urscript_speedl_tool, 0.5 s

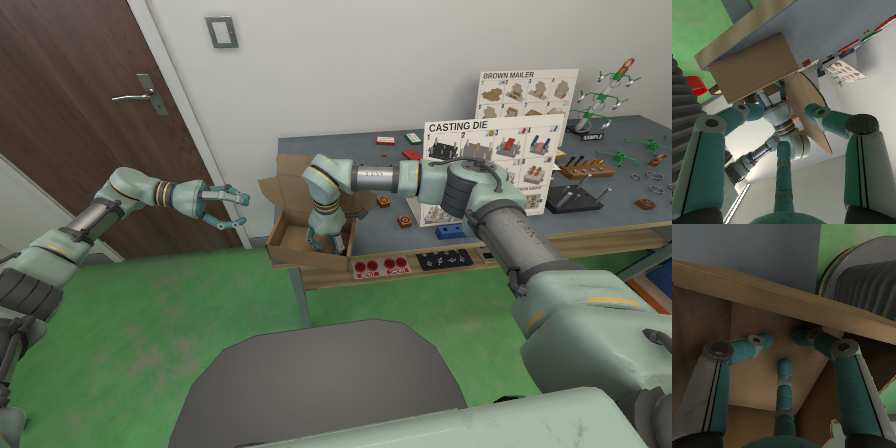R -19 544 409, 2 100 -1, -41 0 -91, 31, tips 0 -23 146, 22 8 146, -20 12 146. L -240 427 445, 93 34 12, -13 2 99, 54, tips 0 35 147, 30 -18 147, -30 -18 147. Base. Head -8 48. Camera 561, 0 74 67, 100 0 0

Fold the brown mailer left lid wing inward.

speedl(in_tool([0.000, 0.000, 0.000, 0.00, 0.00, 0.00]), a=5) # right
rq_move(187) # right
set_thumb([0.000, -0.002, 0.001]) # right
set_index([-0.001, 0.009, 0.002]) # right
set_middle([-0.003, -0.001, 0.000]) # right
speedl(in_tool([-0.004, 0.070, 0.069, 0.02, 0.01, 0.09]), a=5) # left
rq_move(158) # left
set_thumb([0.000, 0.000, 0.000]) # left
set_index([0.000, 0.000, 0.000]) # left
set_middle([0.000, 0.000, 0.000]) # left
set_base([0.000, 0.000, 0.000])
set_head([0.00, 0.00])
